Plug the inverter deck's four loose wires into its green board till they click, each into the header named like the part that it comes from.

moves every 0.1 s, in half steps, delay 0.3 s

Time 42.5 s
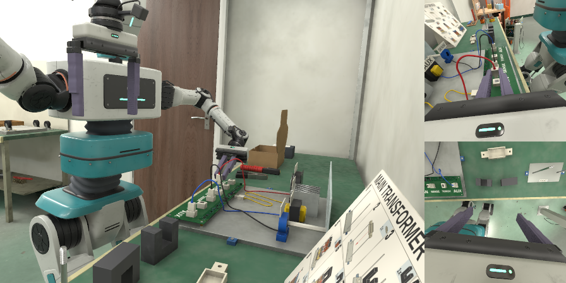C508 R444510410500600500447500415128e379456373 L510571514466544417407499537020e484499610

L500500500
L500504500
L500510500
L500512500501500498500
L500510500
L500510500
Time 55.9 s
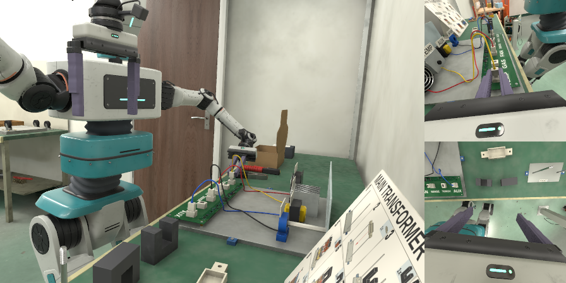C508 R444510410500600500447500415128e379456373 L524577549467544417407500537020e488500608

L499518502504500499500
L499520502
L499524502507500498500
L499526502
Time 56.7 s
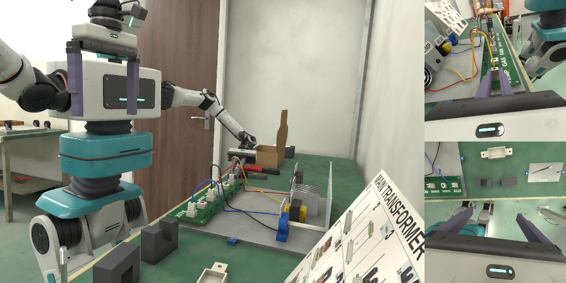C508 R443510410500600500447500415128e379456373 L524579550466543416407501537020e491501607

L499516502507500498500
L499508502504500501500
L499500502502500501500
L498496499500500500500
hold
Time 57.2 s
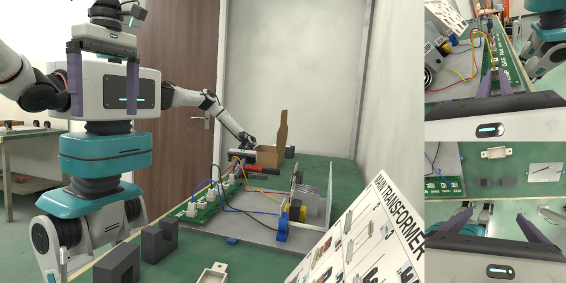C508 R443510410500600500447500415128e379456373 L524579550466542416407500538020e491501607

hold
hold
L500500500500500500500
hold
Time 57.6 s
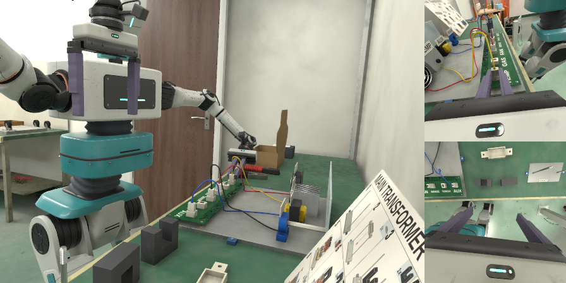C508 R444510410500600500447500415128e379456373 L524579550466543416407500537020e490501607

hold
hold
L500500500500500500512
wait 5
L501496504
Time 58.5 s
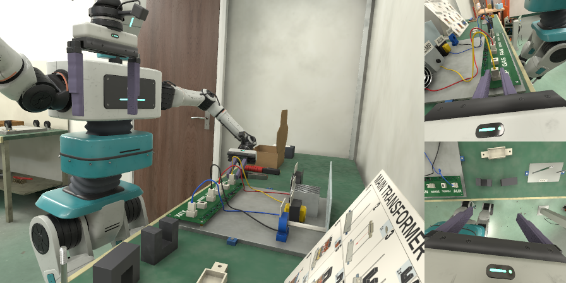C508 R444510410500600500447500415128e379456373 L524579549466543416407500537032e490500607

L505486514498500501500
L508472523499498502510
L513454535504496499500
L515436537509490498519
L512424530513482497500
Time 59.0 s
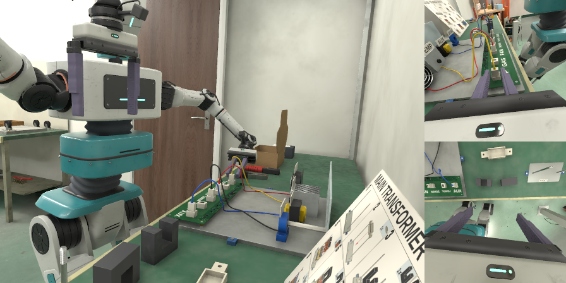C508 R444510410500600500447500415128e379456373 L525577552466542416407500537032e489500608

L508422523516478494510
L505428514516480494500
L502440507513484497509
L501456502506490500500
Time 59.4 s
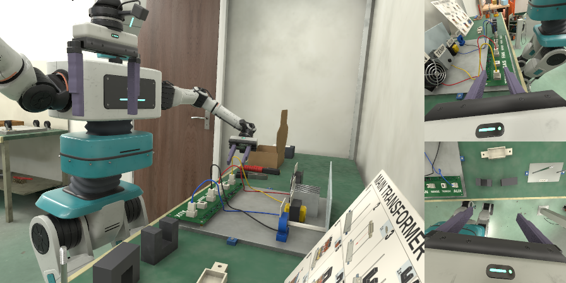C508 R444510410500600500447500415128e379456373 L528562559476550417404499527060e473496614

L500472500e482502504
L500486500500500500500
hold
hold
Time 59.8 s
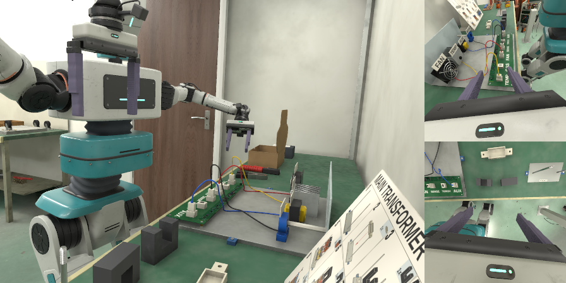C508 R444510410500600500447500415128e379456373 L528551560486557419401500517070e465493617

hold
hold
hold
hold
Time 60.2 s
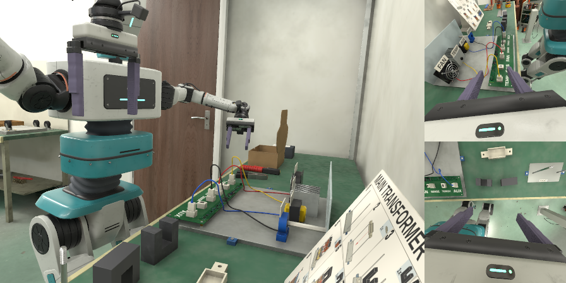C508 R444510410500600500447500415128e379456373 L528549560486558419402500517070e464494617

hold
hold
hold
hold
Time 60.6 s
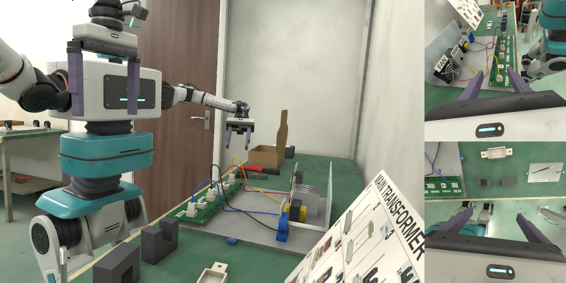C508 R444510410500600500447500415128e379456373 L528549560486557419402500517070e465494617

hold
hold
hold
hold
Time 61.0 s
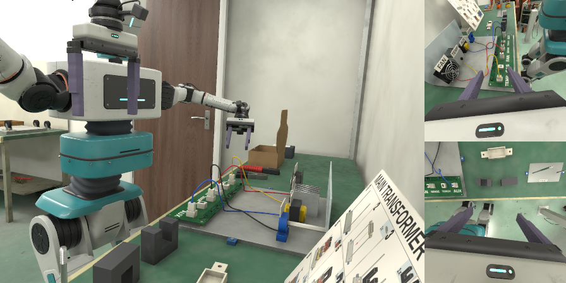C508 R444510410500600500447500415128e379456373 L528549560486557419402500517070e465494617

done
